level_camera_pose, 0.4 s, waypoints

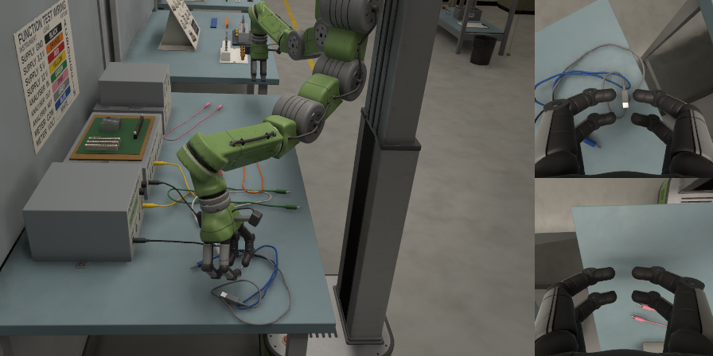R -4 687 1991, 0 100 0, 6 0 -100, 20, tips 18 -18 131, 18 18 130, -18 18 130, -18 -18 130. L -32 697 850, 26 96 -12, -40 0 -92, 20, tips 18 18 130, 18 -18 130, -18 -18 131, -18 18 131. Base. Camera 781, 2 49 87, 100 -5 0
R499672748500600500506500400020t500500500i500500500m500500500r500500500 L492674463526596488460500408020t500500500i500500500m500500500r500500500 B500500500

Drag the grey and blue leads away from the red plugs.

R499672748500600500505500400020 L509674475516596476416501446020m500499499r500501500 B500500501
